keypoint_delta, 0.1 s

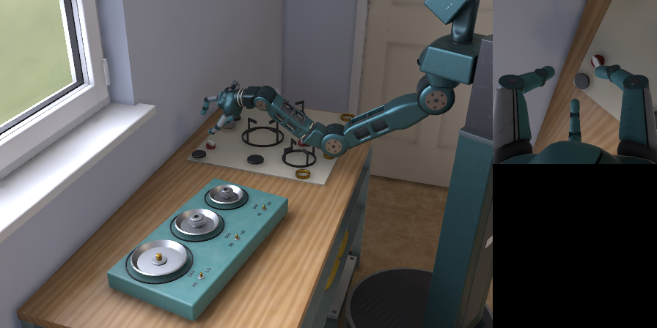R -125 870 1836, -58 75 32, 66 66 -37, 72, tips 0 -44 153, 39 22 152, -38 22 152. Base. Camera 1004, 0 49 87, 100 1 0

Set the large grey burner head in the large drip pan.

R500500500497497501503503498t500499500i500500500m500500500 B510500440
